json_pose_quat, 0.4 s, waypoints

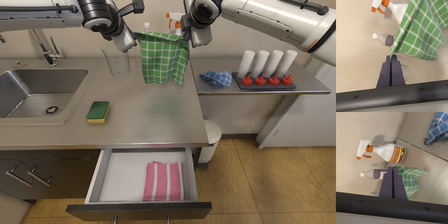R 744 -69 1155, 80 9 -59, -56 -23 -79, 2. L 743 131 1155, 86 -9 -51, -48 -48 -73, 2. Base. Head 0 46. Camera 151 0 1370, 70 0 -72, 0 -100 0
{"right": {"position": [0.744, -0.069, 1.155], "rotation": [0.309, -0.714, 0.537, -0.327], "gripper": 0.002}, "left": {"position": [0.743, 0.131, 1.155], "rotation": [0.219, -0.737, 0.460, -0.445], "gripper": 0.002}, "base": [0.000, 0.000, 0.000], "head": [0.001, 0.801]}

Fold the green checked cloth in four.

{"right": {"position": [0.771, -0.070, 1.149], "rotation": [0.314, -0.709, 0.534, -0.336], "gripper": 0.004}, "left": {"position": [0.770, 0.133, 1.150], "rotation": [0.216, -0.741, 0.445, -0.453], "gripper": 0.003}, "head": [0.001, 0.799]}
